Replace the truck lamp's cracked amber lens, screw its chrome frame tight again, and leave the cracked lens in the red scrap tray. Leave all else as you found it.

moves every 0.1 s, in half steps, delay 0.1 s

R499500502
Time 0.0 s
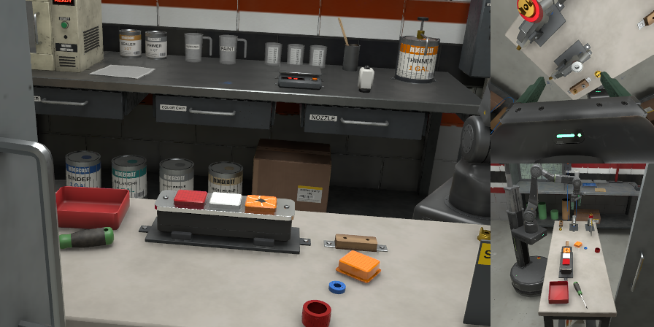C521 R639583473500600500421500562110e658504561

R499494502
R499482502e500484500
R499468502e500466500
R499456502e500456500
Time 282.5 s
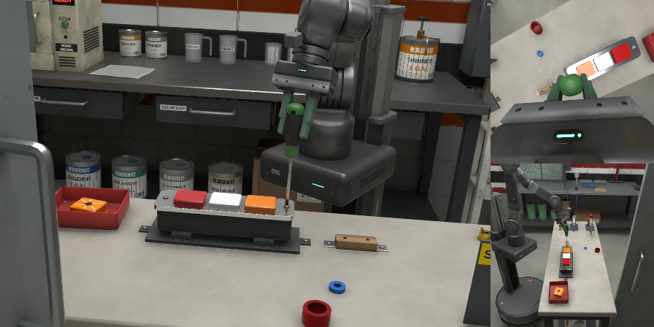C521 R526583500479591465413500550032e557475591

R499506504501596498500
R499506504501606496500
R499506504501610498500
R498506506499606497500
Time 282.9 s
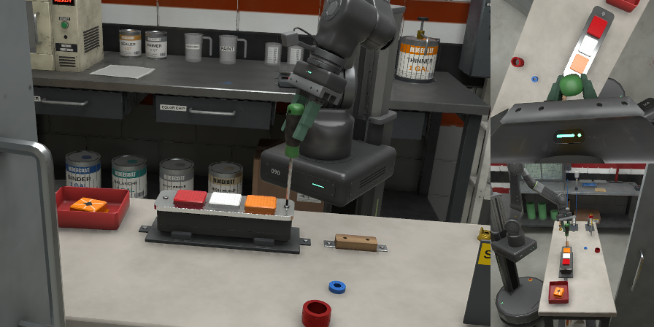C521 R526584500462591487466500594032e559476581

R500504506498600499500
R500504506498590499500
R501504504500572500500
R501502504500550500500
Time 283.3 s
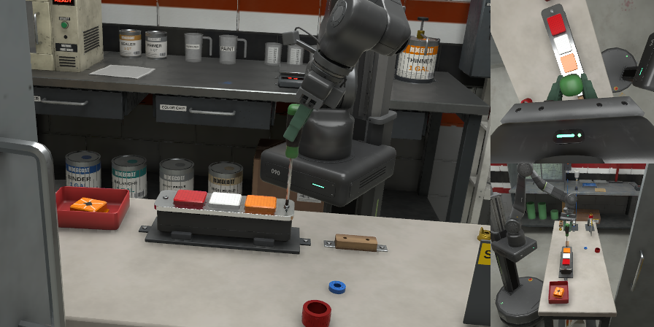C521 R526584501463592516539500592032e560480567

R501494504498526499500
R501488504498500499500
R499488502500472500500
R497492501500446500500
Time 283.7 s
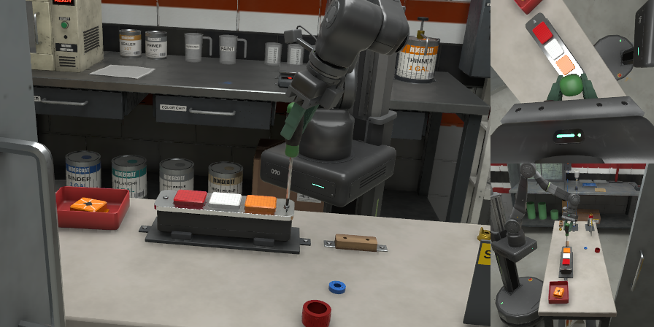C521 R526583501467592523557500582032e559481565

R499496502500424500500
R500498500498410499500
R500498500498398499500
R500498500500392500500
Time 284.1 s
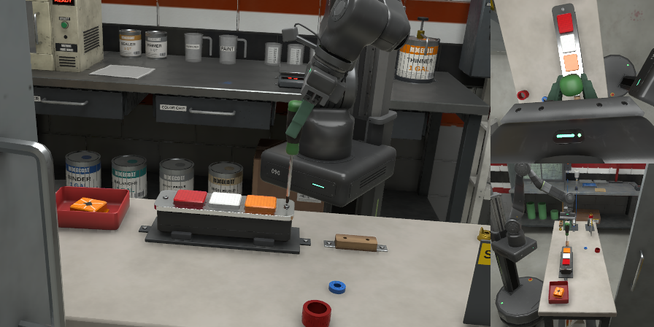C521 R526582500460592503507500600032e560478575

R500498500500392500500
R503498499500396500500
R502498501500408500500
R500498500500418500500
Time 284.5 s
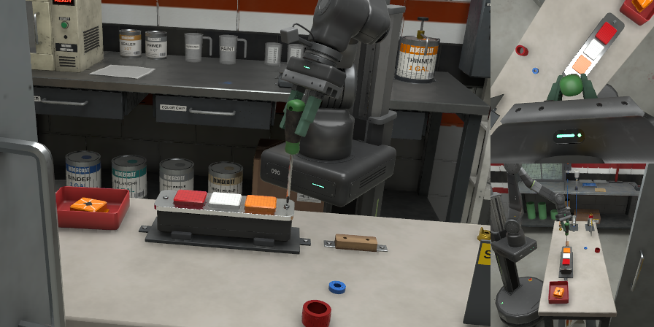C521 R526582500471592473432500574032e558475589

R500500500502424501500
R502498501502424501500
R502498501500424500500
R502498501500424500500
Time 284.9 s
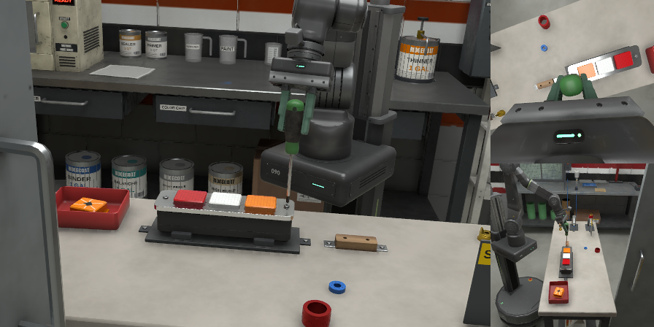C521 R527582500491592461403500523032e557474593

R502500501499422502500
R504500501499420502500
R503500503500412500500
R501500503500402500500
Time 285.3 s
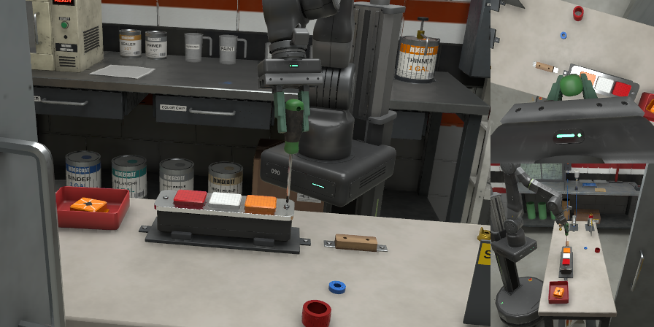C521 R527582500514592462406500465032e554475590

R501500503500394500500
R501500503500390500500
R501498504500388500500
R500498506500388500500
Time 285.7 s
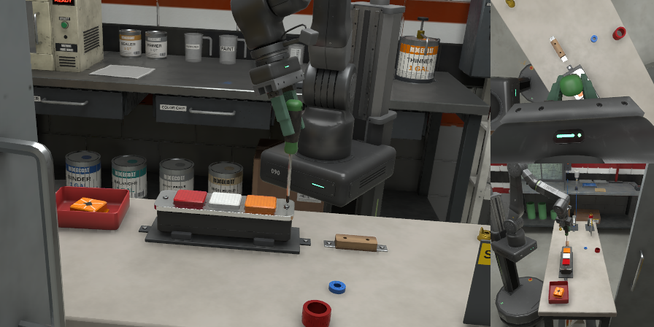C521 R528582500536592483458500409032e548478577

R500500506500388500500
R501500504500388500500
R501500504498396499500
R501498504498412499500
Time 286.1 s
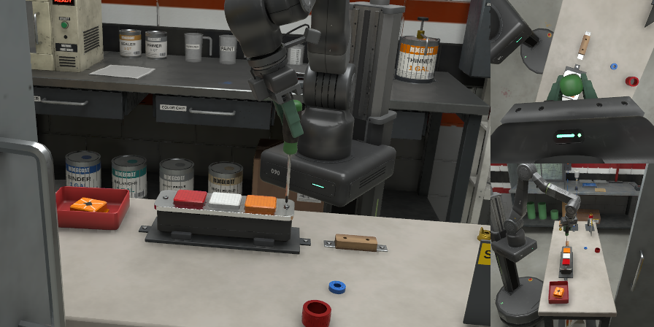C521 R527582501537592517541500409032e545483563

R499498504500432500500
R499500504500452500500
R499504504500470500500
R501504504
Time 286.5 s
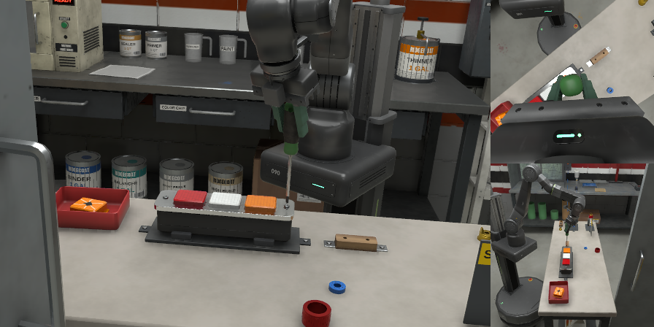C521 R527582501523592533582500442032e547485557

R501506503
R499510502
R499508502
R499504504500500500500
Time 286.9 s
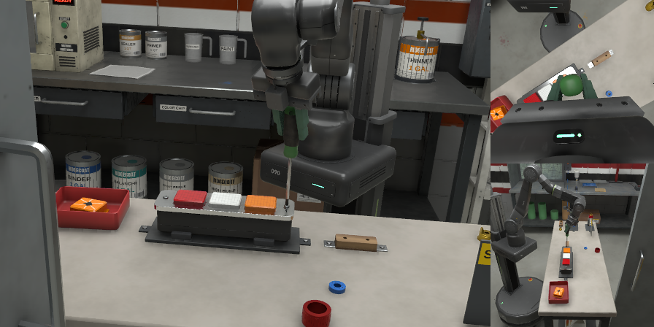C521 R527584501521592534585500447032e548485556

hold
hold
R501504503500524500500
R502504501500550500500
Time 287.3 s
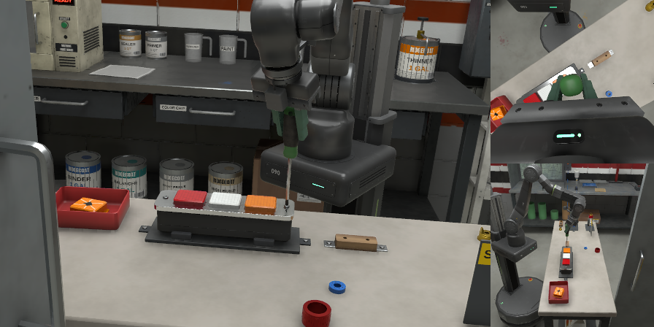C521 R527584501522592534584500445032e547486556

R502504501500572500500
R502504501500590500500
R502506501499604502500
R502506501499614502500
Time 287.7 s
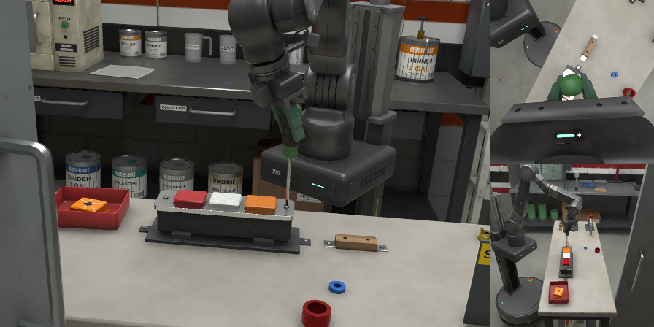C521 R527584501537591516540499408032e545484561

R501506498502616501500
R501506498502616501500
R501506498502618501500
R498506499502616501500
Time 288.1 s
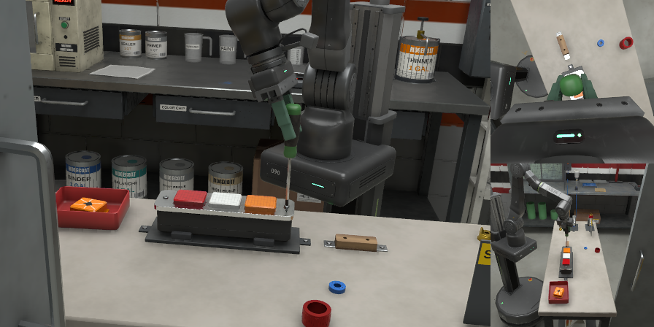C521 R527584500536591481456499410032e547478574

R498506499503606499500
R498506499503598499500
R498506499503590499500
R498506499503582499500
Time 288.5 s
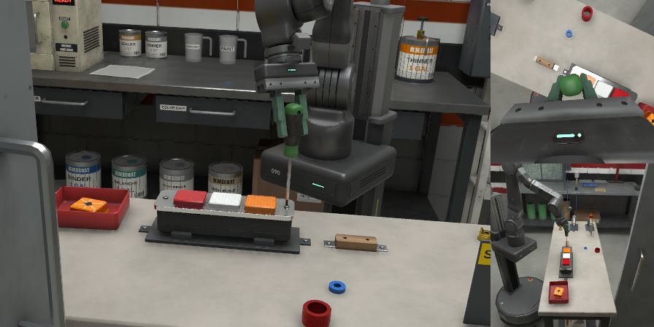C521 R527584500513591461406499467032e553475588

R497506501503576499500
R497506501501572498500
R497506501501572498500
R497506501503574499500
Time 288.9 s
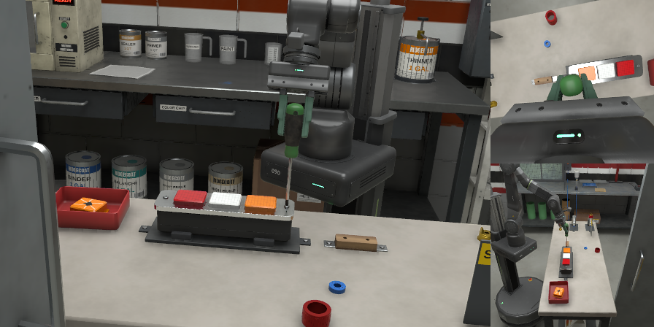C521 R527584500490591460403499522032e556474592

R499506502501574498500
R499506504501580498500
R497506503501586498500
R497506503501592498500
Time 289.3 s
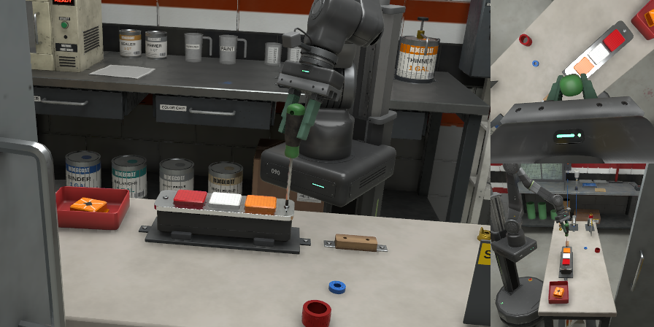C521 R526584500470591472431499572032e558475589

R499506504501596498500
R500504506500588500500
R500504506498572499500
R500504506498548499500
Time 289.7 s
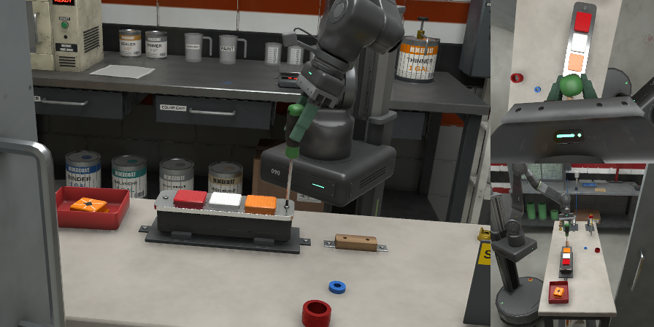C521 R526584500459591496490499599032e560477578

R499504504501522498500
hold
hold
hold
R501504503500518500500
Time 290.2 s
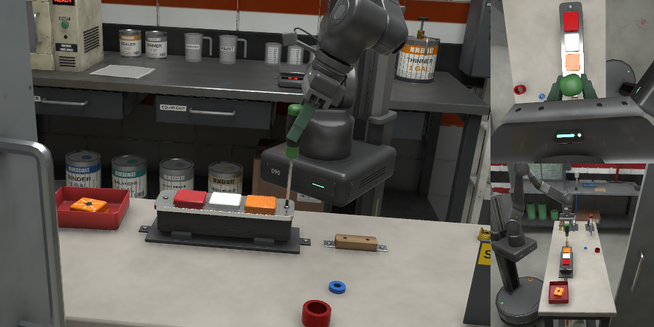C521 R526584500460591502504500600032e560478574

R501504503500538500500
R499504502501556498500
R499504504499568497500
R501504504498578499500
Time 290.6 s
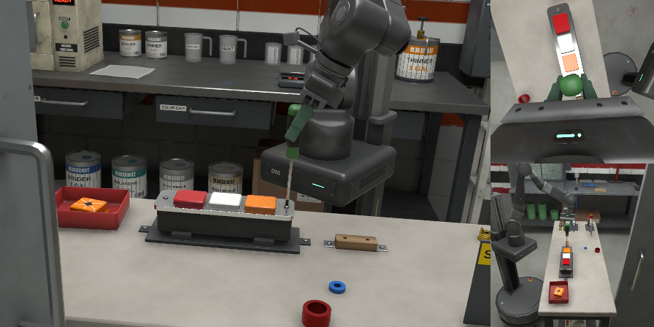C521 R526584500461591512529500596032e560480569

R503506505498584499500
R503506505498582499500
R503506505498576499500
R501506504498564499500
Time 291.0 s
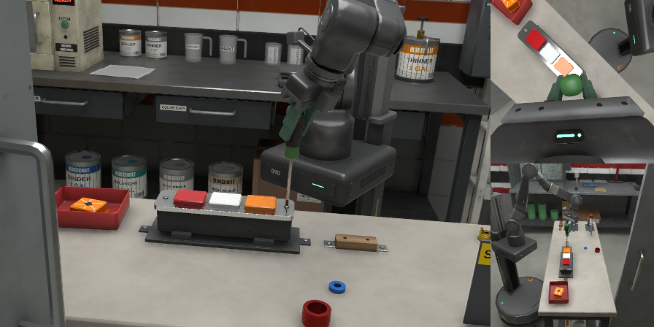C521 R526584501474591531577500564032e558483560

R501506503498550499500
R501506503500530500500
hold
hold
